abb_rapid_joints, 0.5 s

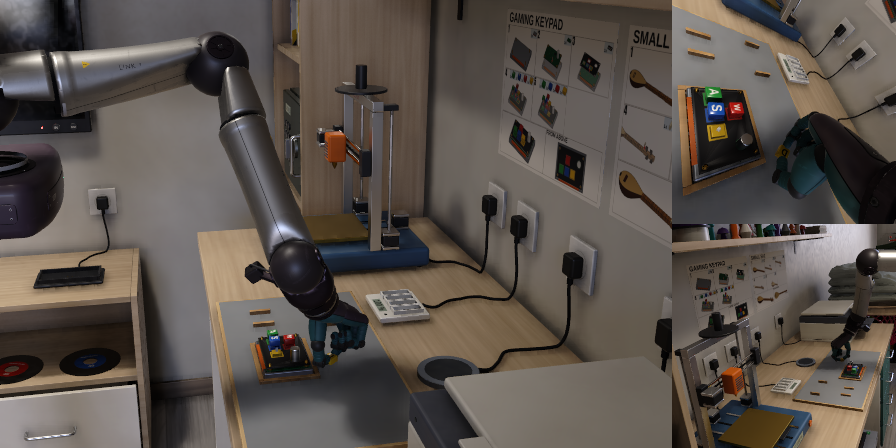R joints -10 85 -40 86 -63 -63 42, 563 -62 818, 1 0 -100, 71 70 0, 5, tips 18 31 107, 18 60 108, 7 43 67, -10 40 59, -21 39 54. Torso joints 846. Base. Camera 312 -1215 1441, 21 93 -31, 98 -22 0
MoveAbsJ [-10.0,85.3,-40.0,85.8,-63.2,-63.2,42.3], vmax, fine, tool0;
g_MoveTo 5.4;
Set_thumb [17.6,31.4,106.7];
Set_index [18.0,60.4,108.0];
Set_middle [6.7,43.4,67.3];
Set_ring [-9.7,40.2,59.5];
Set_little [-20.7,39.2,54.0];
Set_torso [845.5];
Set_base [0.0,0.0,0.0];

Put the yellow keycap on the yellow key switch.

MoveAbsJ [-10.6,84.9,-46.0,78.9,-83.2,-79.1,30.2], vmax, fine, tool0;
g_MoveTo 0.0;
Set_thumb [17.7,36.1,104.2];
Set_index [19.1,53.2,104.6];
Set_middle [6.7,44.4,62.8];
Set_ring [-10.7,42.1,56.2];
Set_little [-20.7,40.2,52.0];
Set_base [0.0,0.1,0.0];
